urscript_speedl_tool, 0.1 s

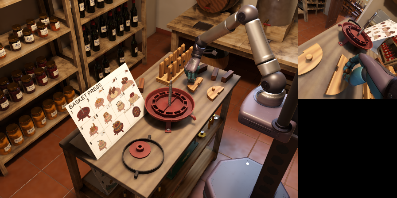R 269 1070 1430, 7 100 -5, -59 0 -81, 7, tips 16 37 123, 23 59 125, 6 59 125, -10 41 57, -22 41 52. Base. Camera 1119, 0 65 76, 100 0 0

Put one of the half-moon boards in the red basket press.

speedl(in_tool([-0.019, 0.052, -0.237, 0.00, 0.00, 0.09]), a=5)
rq_move(255)
set_thumb([0.000, 0.000, 0.000])
set_index([0.000, 0.000, 0.000])
set_middle([0.000, 0.000, 0.000])
set_ring([0.000, 0.000, 0.000])
set_little([0.000, 0.000, 0.000])
set_base([0.000, 0.000, 0.00])
